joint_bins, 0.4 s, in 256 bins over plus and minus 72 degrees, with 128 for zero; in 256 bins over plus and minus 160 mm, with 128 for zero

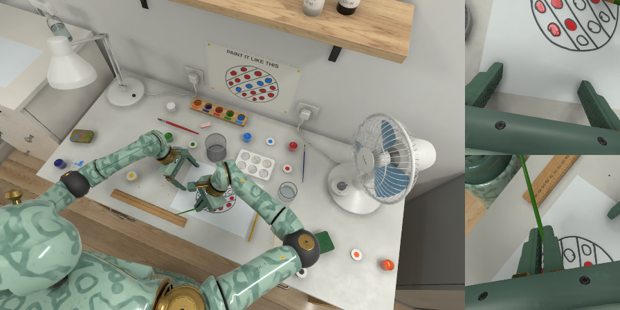R joints 93 55 -88 114 -95 90 -104, 416 -162 806, -35 41 -84, 75 66 0, 5. L joints 70 5 -56 78 100 -99 -14, 536 -87 766, -11 -54 -84, -98 20 0, 96. Torso joints 180. Base. Camera 192 -323 1700, 45 9 -89, 22 -98 1

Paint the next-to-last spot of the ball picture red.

128 128 129 131 128 127 131 1 128 128 128 128 128 128 128 223 128 128 128 128
